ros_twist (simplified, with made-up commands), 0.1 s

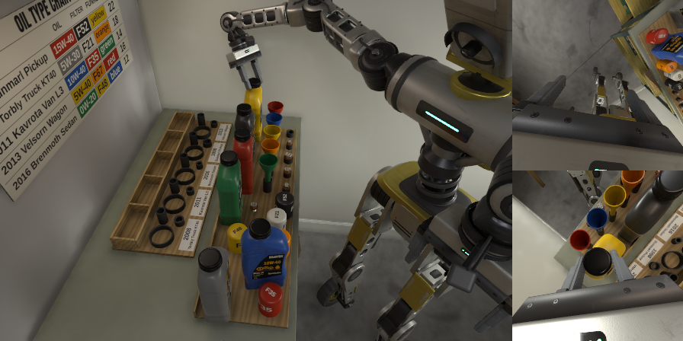R 167 -635 225, -12 49 -87, 97 24 0, 46. L 333 216 354, 0 0 -100, 0 -100 0, 110. Base. Camera 690 278 812, -36 -62 -69, -86 50 0

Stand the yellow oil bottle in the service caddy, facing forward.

right_twist: {linear: {x: 0.006, y: -0.002, z: 0.065}, angular: {x: -0.01, y: -0.03, z: -0.09}}
right_gripper: {position: 0.035}
left_twist: {linear: {x: 0.000, y: 0.000, z: 0.000}, angular: {x: 0.00, y: 0.00, z: 0.00}}
left_gripper: {position: 0.110}
cmd_vel: {linear: {x: 0.000, y: 0.000}, angular: {z: 0.00}}
